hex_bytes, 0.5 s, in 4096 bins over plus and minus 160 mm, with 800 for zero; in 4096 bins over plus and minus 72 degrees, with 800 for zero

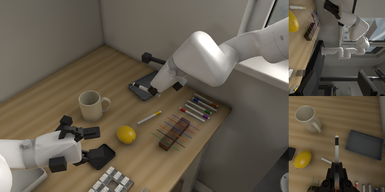R 48 584 629, -42 87 26, 53 0 85, 9. L -118 548 370, 98 0 21, 0 -100 0, 89. Camera 1511, 1 70 71, 100 -2 0

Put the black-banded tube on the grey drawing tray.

9959A59335F9804B85FFF80180080080080080000C
